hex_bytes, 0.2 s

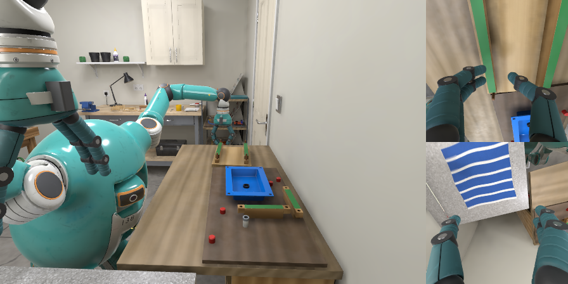R -199 143 260, 0 100 0, 25 0 97, 126, tips 0 -75 146, 12 74 147, -12 74 147. L 47 354 1124, 0 100 -1, 96 0 -27, 37, tips 0 28 145, 12 -26 146, -12 -27 147. Base. Camera 454, 0 30 95, 100 0 0

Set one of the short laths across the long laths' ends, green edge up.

8008008008008008000008008008008008008008008008006089127EE80280A97BB41800800800800800800800800800800800800
